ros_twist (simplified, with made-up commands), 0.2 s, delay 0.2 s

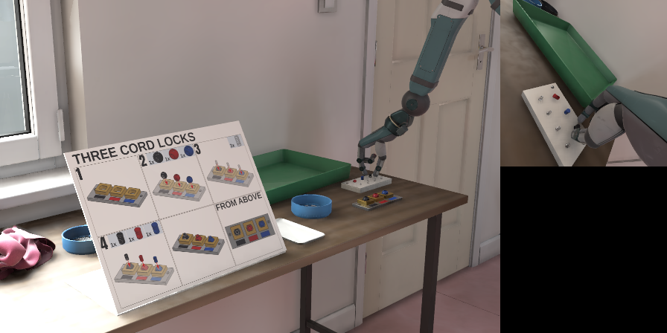R 557 -149 33, 0 0 -100, 95 -32 0, 6, tips 14 32 125, 17 62 126, 6 43 75. Base. Camera 551 1752 563, 18 -95 -27, -98 -18 0

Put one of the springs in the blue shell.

twist: {linear: {x: 0.020, y: 0.090, z: 0.024}, angular: {x: -0.49, y: 0.01, z: 0.83}}
gripper: {position: 0.008}
thumb: {thumb_x: 0.000, thumb_y: 0.000, thumb_z: 0.000}
index: {index_x: -0.005, index_y: -0.002, index_z: 0.001}
middle: {middle_x: 0.000, middle_y: 0.000, middle_z: 0.000}
cmd_vel: {linear: {x: 0.000, y: 0.000}, angular: {z: 0.00}}
